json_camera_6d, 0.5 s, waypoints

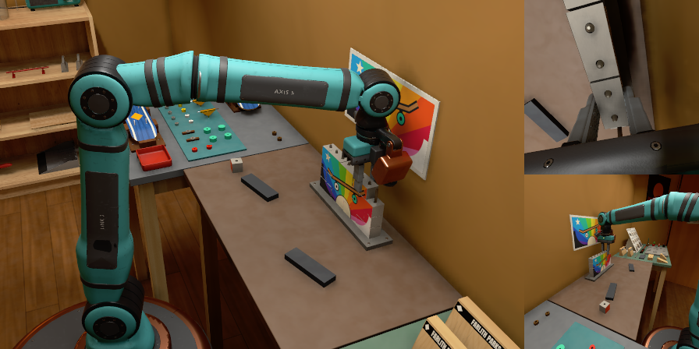R 236 21 1235, 1 85 53, 93 -21 32, 29. Camera 801, 0 -85 -53
{"arm": {"position": [0.236, 0.021, 1.235], "rotation": [-0.377, -0.492, 0.784, 0.926, -0.206, 0.316], "gripper": 0.029}}

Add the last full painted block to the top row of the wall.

{"arm": {"position": [0.235, 0.021, 1.236], "rotation": [-0.377, -0.492, 0.785, 0.926, -0.206, 0.316], "gripper": 0.050}}
